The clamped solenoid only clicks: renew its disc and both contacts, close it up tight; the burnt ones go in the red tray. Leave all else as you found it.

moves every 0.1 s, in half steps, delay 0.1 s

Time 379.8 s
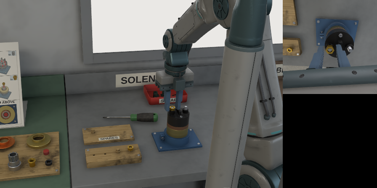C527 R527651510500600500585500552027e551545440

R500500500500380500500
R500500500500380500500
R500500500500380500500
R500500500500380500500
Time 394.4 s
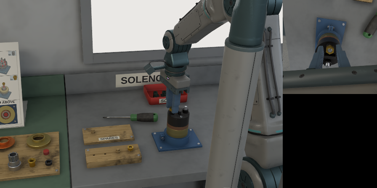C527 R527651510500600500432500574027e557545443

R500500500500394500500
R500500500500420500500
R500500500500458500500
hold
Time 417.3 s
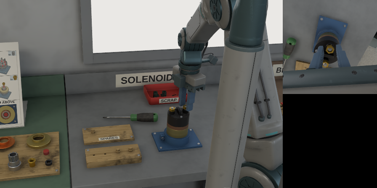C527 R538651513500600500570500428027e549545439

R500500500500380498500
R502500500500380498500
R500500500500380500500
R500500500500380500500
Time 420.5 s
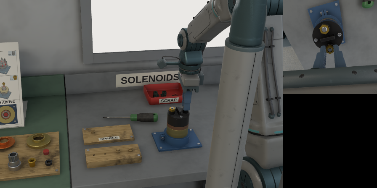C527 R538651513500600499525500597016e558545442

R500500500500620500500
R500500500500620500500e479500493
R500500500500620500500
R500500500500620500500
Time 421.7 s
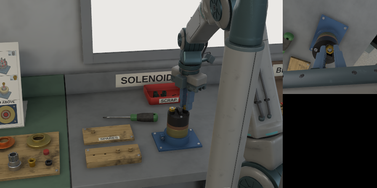C527 R538651513500600499548499412016e547546439

R500500500500620500500
R500500500502620500500
R500500500502620500500
R500500500500616500500
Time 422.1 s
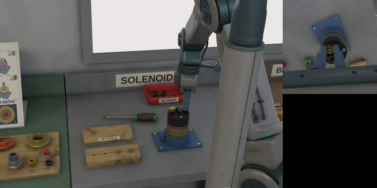C527 R538651513500600500468500405016e542547438

R500500500500608500500
R500500500500580500500
R500500500500542500500
hold
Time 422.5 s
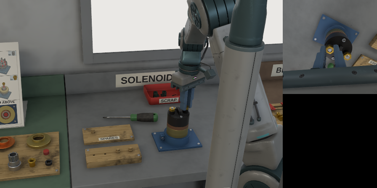C527 R538651513500600499422500437016e538548437

hold
hold
R500500500500500500511
hold
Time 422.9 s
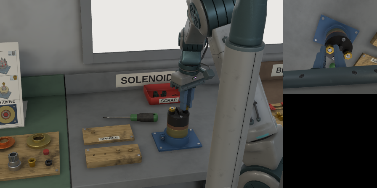C527 R538651513500600499422500438028e538548437

hold
hold
R500500500500478500500
R500500500500444500500
R500500500500410500500
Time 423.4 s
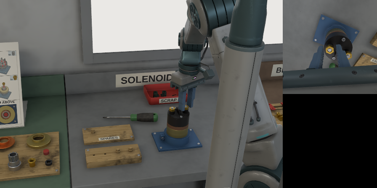C527 R538651513500600499428500431027e539548438

R500500500500392500500
R500498500500384500500
R502498500500380500500
R500500500500380500500
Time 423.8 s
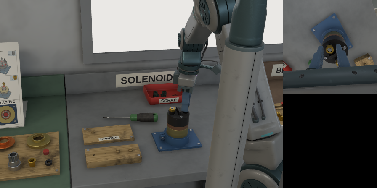C527 R538651513501600500505500400027e545546438

R500500500500380500500
R500500500500380500500
R502500500500380500500
R500500500500380500500
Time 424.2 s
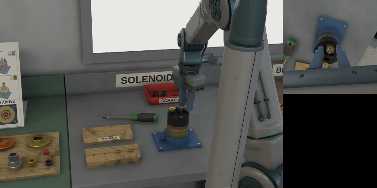C527 R538651513500600500570500428027e550545439

R500500500500380500500e511500504
R500500500498380500500
R500500500500380500500
R500500500500380500500
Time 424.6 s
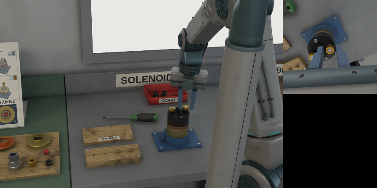C527 R538651513500600499600500503027e552545440

R500500498500380500500
R500500500500380498500
R500500500500380500500
R502498500500380500500
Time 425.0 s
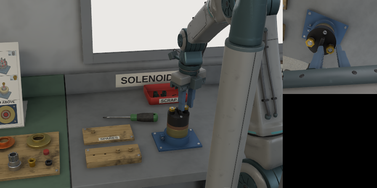C527 R538651513500600500565500576027e556545441

R502500500500380500500
R500500500500380500500
R500500500500380500500
R500500500500380500500
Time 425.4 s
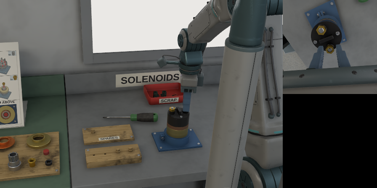C527 R538651513500600499488501599027e559545442

R500500500500380500500
R500500500500384500500
R500500500500392500500e506500501
R500500500500420500500
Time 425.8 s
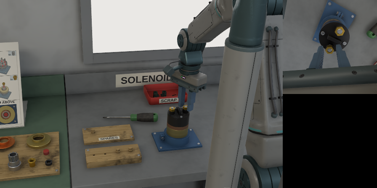C527 R538651513500600499420501560027e562545443

R500500500500460500500
R500500500500488500500
hold
R500500500500500500473
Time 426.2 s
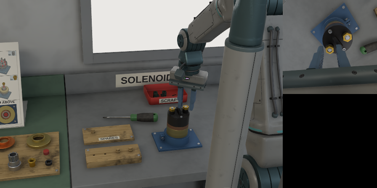C527 R538651513500600499407501536027e562545443

hold
hold
hold
R500500500500520500500
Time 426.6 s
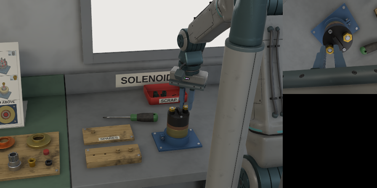C527 R538651513501600499407501536016e562545443

R500500500500556500500
R500500500500590500500
R500500500500610500500
R500500500500616500500
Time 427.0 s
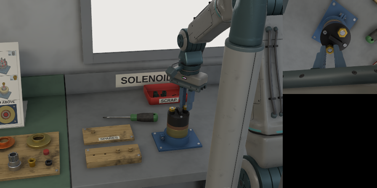C527 R538651513500600499446501584016e560545443

R500500500500620500500
R500500500502620500500
R500500500502620500500
R500500500500620500500
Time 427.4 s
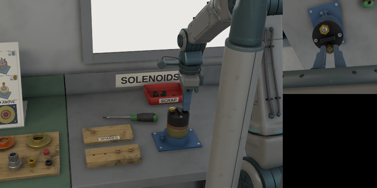C527 R538651513501600500515500599016e557545442

R500500500500620500500
R500500500500620500500
R500500500500620500500
R500500500500620500500e479500493
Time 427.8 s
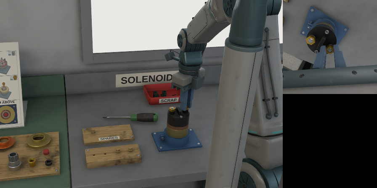C527 R538651513501600500583500556016e555545441

R500500500500620500500
R500500500500620500500
R500500500500620500500
R500500500500620500500
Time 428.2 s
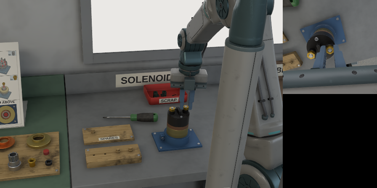C527 R538651513500600499597499476016e551545440

R500500500502620500500
R500500500502620500500
R500500500500620500500
R500500500500622500500
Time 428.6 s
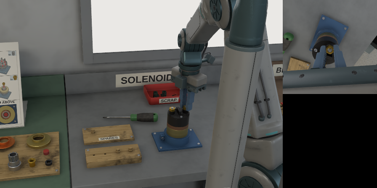C527 R538651513501600500548499412016e547546439

R498500500500620500500e473506492
R498500500500620500500
R498500500500620500500
R498500500502616500500
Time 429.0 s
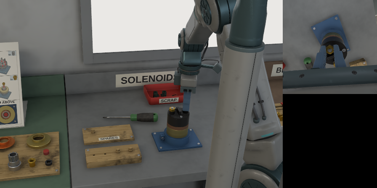C527 R538651513500600499458499409016e542547438

R498500500502606500500
R498500500502580500500
R498500500500542500500
hold
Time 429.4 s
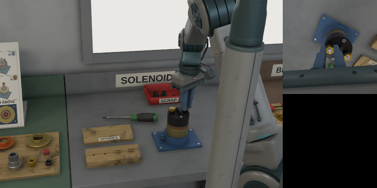C527 R538651513501600499422500438016e538548437

hold
R500500500500498500511
hold
hold
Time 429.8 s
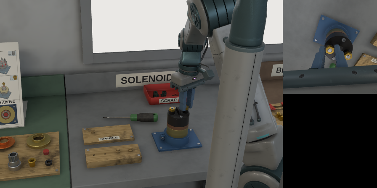C527 R538651513501600500422500438027e538548437

hold
R500500500500494500500
R500500500500462500500
R500500500500426500500
R502500500500398500500
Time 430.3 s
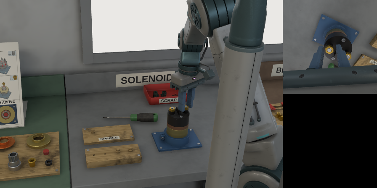C527 R538651513501600500433500426027e540547438

R500498500500388500500
R500498500500382500500
R500500500500380500500
R500500500500380500500
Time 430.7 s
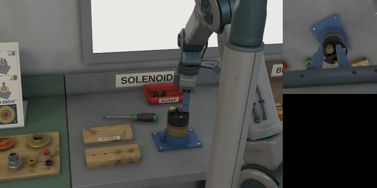C527 R538651513501600500515500401027e546546439

R500500500498380500500e515496506
R500500500498380500500
R500500500500380500500
R502500500500380500500
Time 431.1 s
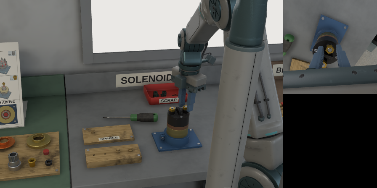C527 R538651513500600500583500444027e549545440

R502498500500380500500
R500500500500380500500
R500500500500380500500
R500500500500380500500
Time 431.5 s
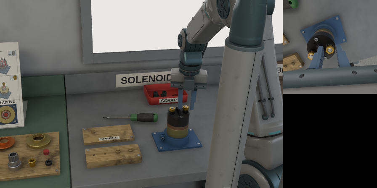C527 R538651513500600500599500513027e553545441

R500500500500380500500
R500500500500380500500
R500500500500380500500
R500500500500380500500
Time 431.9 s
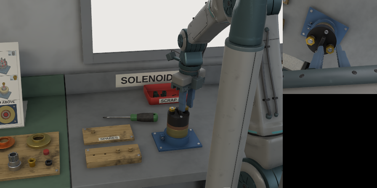C527 R538651513500600500557500582027e557545442

R500500500500380500500
R500500500500380500500e508500501
R500500500500380500500
R500500500500380500500
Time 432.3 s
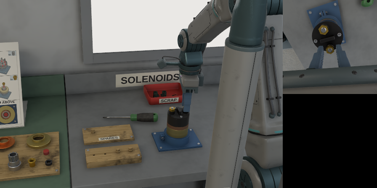C527 R538651513500600499478501598027e559545442

R502500500500382500500
R502500500500388500500
R500500500500402500500
R500500500500440500500
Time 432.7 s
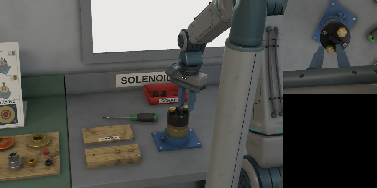C527 R538651513500600499411501546027e562545443

R500500500500476500500
hold
R500500500500500500473
hold
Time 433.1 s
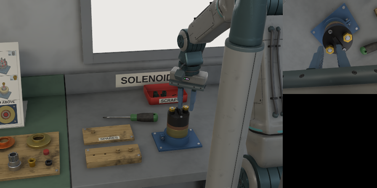C527 R538651513500600499407501536026e562545443

hold
hold
R500500500500506500500
R500500500500532500500
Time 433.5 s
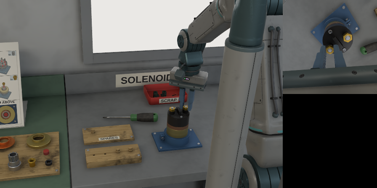C527 R538651513500600499407501537016e562545443

R500500500500566500500
R500500500502594500500
R500500500502610500500
R500500500500618500500
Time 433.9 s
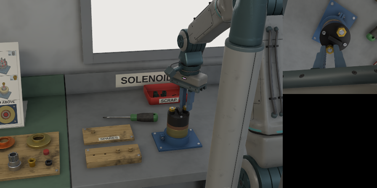C527 R538651513501600500451500587016e560545443

R500500500500620500500
R500500500500620500500
R500500500500620500500
R500500500500622500500e479500493
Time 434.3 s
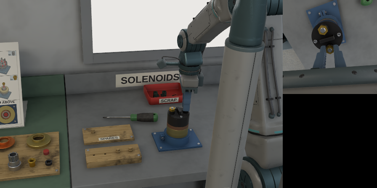C527 R538651513501600500521500598016e558545442

R500500500500622500500
R500500500500620500500
R500500500500620500500
R500500500500620500500
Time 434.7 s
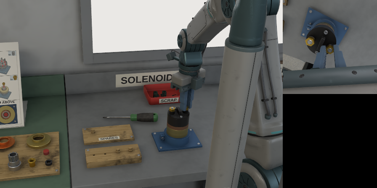C527 R538651513500600499591500541016e554545441

R500500500500620500500
R500500500500620500500
R500500500502620500500
R500500500502620500500
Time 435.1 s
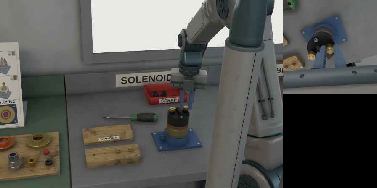C527 R538651513500600500592500460016e551545440

R500500500500620500500
R500500500500622500500e475504494
R500500500500618500500
R500500500500608500500
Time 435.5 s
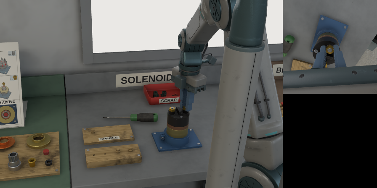C527 R538651513500600500542500409016e547546439

R500500500500590500500
R500500500500556500500
hold
R500500500
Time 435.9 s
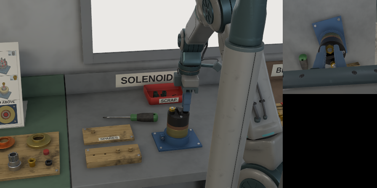C527 R538651513500600500502500400017e544546439

hold
hold
R500500500500502500510
hold
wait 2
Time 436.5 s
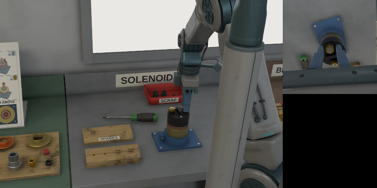C527 R538651513500600500501499400027e544546439

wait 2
R500490500
R502476498500500500506
R503452493
R504434485500500500518
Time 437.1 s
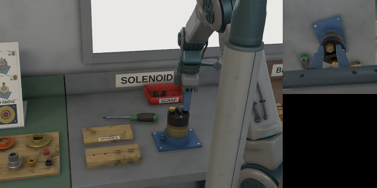C527 R538647512500600499501499400033e546545436

R508418475
R513412462500500500514
R514416458
R513428462500500500505
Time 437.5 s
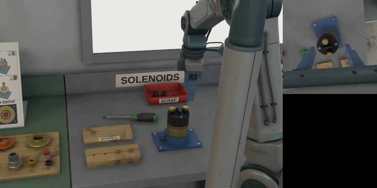C527 R540630506500600500501500400065e557540425

R508450475
R504470483
R501486492
hold
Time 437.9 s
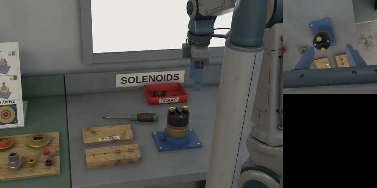C527 R541623502500600500501500400070e563539420

hold
hold
hold
hold
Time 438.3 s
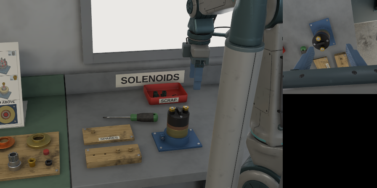C527 R541623502500600500501500400070e562539420

hold
hold
hold
hold
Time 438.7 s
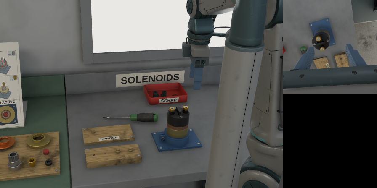C527 R541623502500600500501500400070e562539420

done
